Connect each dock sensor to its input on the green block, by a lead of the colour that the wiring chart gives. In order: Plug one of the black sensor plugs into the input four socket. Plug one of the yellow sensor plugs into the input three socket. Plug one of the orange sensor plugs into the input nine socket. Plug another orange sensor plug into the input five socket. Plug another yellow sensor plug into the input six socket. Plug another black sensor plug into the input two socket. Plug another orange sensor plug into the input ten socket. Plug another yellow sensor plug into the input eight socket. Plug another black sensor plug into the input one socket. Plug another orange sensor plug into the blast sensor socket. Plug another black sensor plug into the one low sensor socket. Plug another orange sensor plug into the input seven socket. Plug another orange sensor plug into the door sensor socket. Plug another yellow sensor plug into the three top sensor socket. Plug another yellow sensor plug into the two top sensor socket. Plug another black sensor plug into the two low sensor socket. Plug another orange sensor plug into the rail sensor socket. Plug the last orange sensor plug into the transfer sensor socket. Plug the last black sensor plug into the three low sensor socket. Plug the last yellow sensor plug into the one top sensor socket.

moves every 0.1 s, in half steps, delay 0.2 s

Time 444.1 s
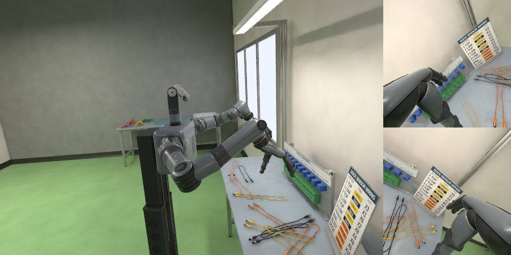C512 R583610493500600500597500477096t517487622i529606624m506607625r482607621e487590453 L595604601499600500403499523096t517513622i529394623m506393625r482393621e539588687

hold
B500500502
B500500509
B500500519
B500500529
R501500504 L500500504 B500500537
L499500506 B500500545
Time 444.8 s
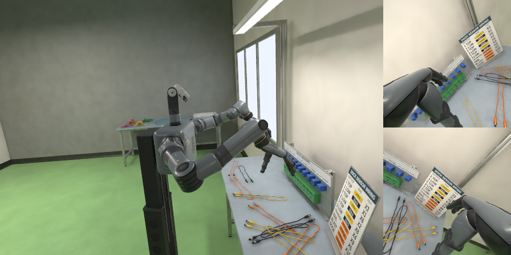C512 R585610496500600500598500479096t517487622i529606624m506607625r482607621e490590454 L594604604499600500402499521096t517513622i529394623m506393625r482393621e536588689

R501498504 B500500553
L500500502 B500500559
B500500565
R499500502 L499500502 B500500570
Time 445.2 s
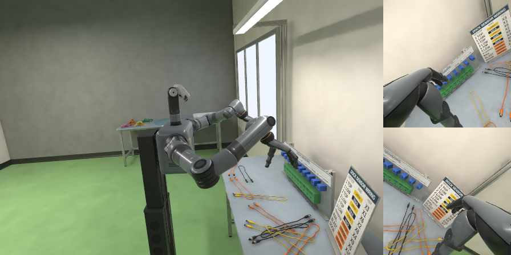C512 R596610513500600500600500492096t517487622i529606624m506607625r482607621e507590459 L590604622499600500400499508096t517513622i529394623m506393625r482393621e521588698

B500500575
B500500578
B500500580
B500500582
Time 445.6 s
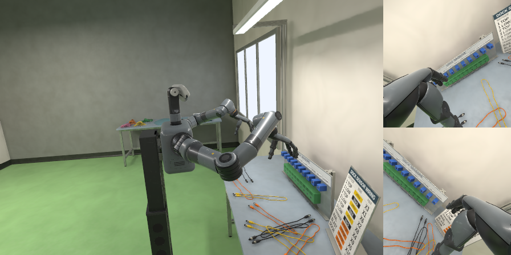C512 R607611543500600500599500513096t517487622i529606624m506607625r482607621e532590472 L579604648499600500401499487096t517513622i529394623m506393625r482393621e496588708

B500500583
B500500582
B500500580
B500500577
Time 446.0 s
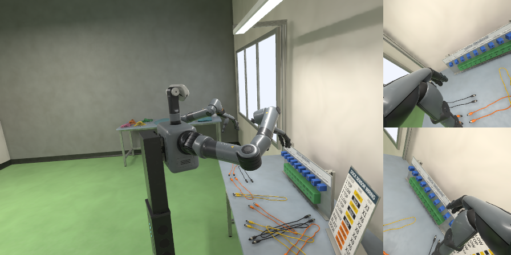C512 R612610580500600500593500537096t517487622i529606624m506607625r482607621e556590493 L559604676499600500407499464096t517513622i529394623m506393625r482393621e464588713

B500500573
B500500568
B500500562
B500500556
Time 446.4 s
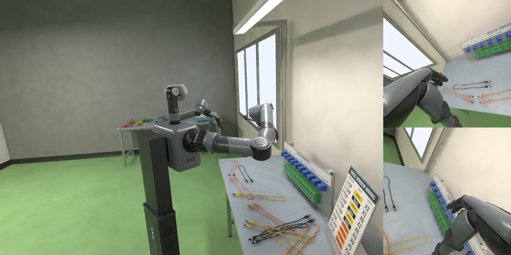C512 R608610616500600500582500557096t517487622i529606624m506607625r482607621e574590517 L534605696499600499418499443096t517513622i529394623m506393625r482393621e433588710

B500500548
R501500497 B500500540
B500500532
B500500524
